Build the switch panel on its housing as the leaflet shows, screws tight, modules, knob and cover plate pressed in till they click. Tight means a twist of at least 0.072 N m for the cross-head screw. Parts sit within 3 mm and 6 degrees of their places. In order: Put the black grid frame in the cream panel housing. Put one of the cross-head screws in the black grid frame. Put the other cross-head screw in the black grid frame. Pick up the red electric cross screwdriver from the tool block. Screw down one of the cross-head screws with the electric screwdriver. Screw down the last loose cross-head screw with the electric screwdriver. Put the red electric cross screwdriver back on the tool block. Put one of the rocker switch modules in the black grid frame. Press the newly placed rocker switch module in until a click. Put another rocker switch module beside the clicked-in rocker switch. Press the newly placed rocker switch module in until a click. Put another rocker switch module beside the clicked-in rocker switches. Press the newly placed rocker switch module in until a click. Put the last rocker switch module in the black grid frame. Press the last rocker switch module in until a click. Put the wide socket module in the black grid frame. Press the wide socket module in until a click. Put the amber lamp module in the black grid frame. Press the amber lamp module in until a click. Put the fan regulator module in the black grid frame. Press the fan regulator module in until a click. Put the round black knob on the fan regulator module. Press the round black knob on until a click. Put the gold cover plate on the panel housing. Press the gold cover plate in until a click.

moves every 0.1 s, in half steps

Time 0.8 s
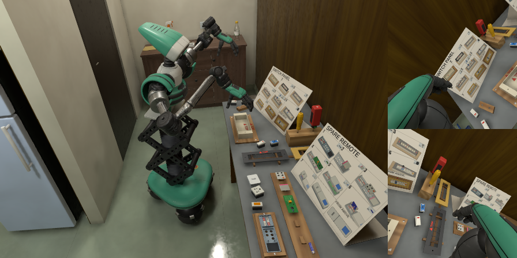C534 R540676548500600500597500474096t515488623i521606624m504606625r487607622l472604602e453674518 L536648671502600499404502528096t515512623i521394624m504394625r487393622l472396602e503647751

R503454499e492448505 L503456499e504462493
R502462501e492452505 L503460499e500464496
R500462500e492454505 L500462500e500464496
R498462499e492454505 L498462499e500464496
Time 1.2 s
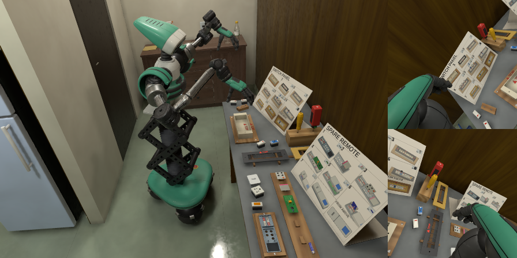C534 R540668548500600500596500474096t515488623i521606624m504606625r487607622l472604602e452663519 L537640671502600499404502528096t515512623i521394624m504394625r487393622l472396602e504640750

R500458500e494454506 L500458500e504464493
R500456500e494450506 L500456500502500501500e504462493
R503456499e494446506 L502456501e505462492
R503458499e492446505 L503456499e505466492
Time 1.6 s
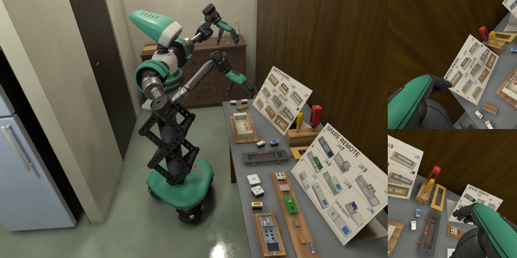C534 R540659548500600500596500474096t515488623i521606624m504606625r487607622l472604602e451653520 L537631671501600500404501528096t515512623i521394624m504394625r487393622l472396602e505632749

R502462501500500500500e491448504 L503462499e504470493
R500474500e492458502 L501474498e503478495
Re494476501 L501490498e507496493
R501500498 Le510508492
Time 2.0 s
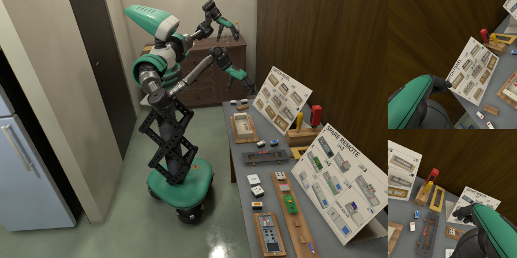C534 R540655548500600500596500474096t515488623i521606624m504606625r487607622l472604602e449645520 L537627671501600500404501528096t515512623i521394624m504394625r487393622l472396602e506628747

hold
hold
hold
hold
